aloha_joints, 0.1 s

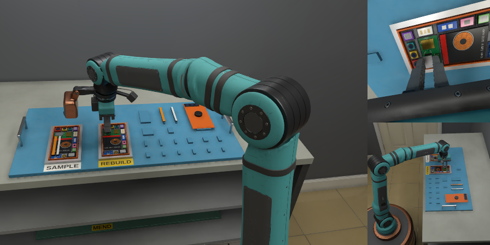R joints -38 5 102 -4 68 -54, 584 397 41, 11 1 -99, -99 -7 -11, 16. Camera -384 334 710, 82 -17 -55, -15 -99 8
[-0.669, 0.085, 1.774, -0.064, 1.189, -0.950, 0.14]

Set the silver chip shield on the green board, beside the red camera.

[-0.670, 0.088, 1.784, -0.064, 1.177, -0.947, 0.13]
